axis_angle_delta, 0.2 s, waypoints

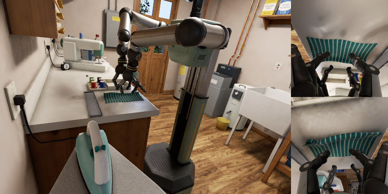R 485 -37 63, 1 25 -97, -100 2 0, 50, tips 0 -34 145, 23 103 129, 0 33 147, -23 103 129. L 477 45 67, -1 -26 -97, 100 1 -1, 50, tips 0 35 145, 23 -103 129, 0 -33 147, -23 -103 129. Base. Camera 771 838 391, -43 -82 -38, -90 42 12

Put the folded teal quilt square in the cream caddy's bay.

right position: 0.0 0.0 -0.1; rotation: -0.27 -0.08 -0.96 0.1; gripper: 5.0; thumb: 0.0 0.0 0.0; index: 0.0 0.0 0.0; middle: 0.0 0.0 0.0; ring: 0.0 0.0 0.0
left position: 0.1 0.0 -0.2; gripper: 5.0; thumb: 0.0 0.0 0.0; index: 0.0 0.0 0.0; middle: 0.0 0.0 0.0; ring: 0.0 0.0 0.0
base: 0.0 0.0 0.0
